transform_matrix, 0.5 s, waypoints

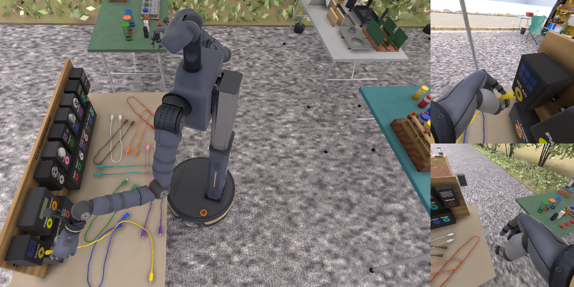R 407 -398 1116, 18 50 -85, 94 -34 0, 13, tips 15 27 124, 16 67 126, 6 43 74, -10 40 66, -22 39 60. L 370 747 985, 61 22 -76, 34 -94 0, 4, tips 17 -33 125, 16 -59 126, 7 -45 63, -10 -43 56, -22 -42 51. Base. Camera -222 804 2057, 10 -56 -82, -96 -26 6
right matrix: 0.291 0.939 0.184 0.407 0.798 -0.344 0.495 -0.398 0.528 0.003 -0.849 1.116; gripper: 0.013; thumb: 0.015 0.027 0.124; index: 0.016 0.067 0.126; middle: 0.006 0.043 0.074; ring: -0.010 0.040 0.066; little: -0.022 0.039 0.060
left matrix: 0.715 0.344 0.609 0.370 0.262 -0.939 0.222 0.747 0.649 0.001 -0.761 0.985; gripper: 0.004; thumb: 0.017 -0.033 0.125; index: 0.016 -0.059 0.126; middle: 0.007 -0.045 0.063; ring: -0.010 -0.043 0.056; little: -0.022 -0.042 0.051
base: 0.000 0.000 0.000

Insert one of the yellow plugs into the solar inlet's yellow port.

right matrix: 0.291 0.939 0.185 0.407 0.798 -0.344 0.495 -0.398 0.529 0.003 -0.849 1.117; index: 0.016 0.067 0.125; little: -0.021 0.039 0.060
left matrix: 0.718 0.342 0.606 0.381 0.263 -0.940 0.218 0.751 0.644 0.002 -0.765 0.986; gripper: 0.000; thumb: 0.018 -0.041 0.122; index: 0.017 -0.050 0.123; ring: -0.011 -0.043 0.056; little: -0.021 -0.041 0.051
